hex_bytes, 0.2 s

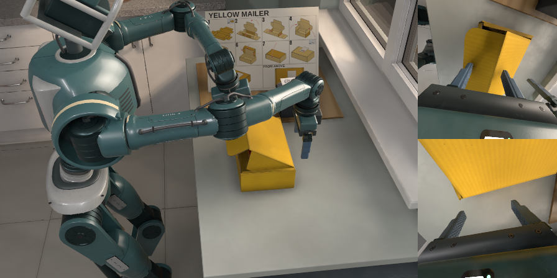R 229 927 1078, -1 100 6, -4 -6 100, 101. L 51 898 1164, 24 97 1, 97 -24 5, 64. Base. Camera 1056, -3 64 77, 100 5 0

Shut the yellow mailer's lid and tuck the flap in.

8238FF95D7E38E17DD0D780080080080080080069E800800800
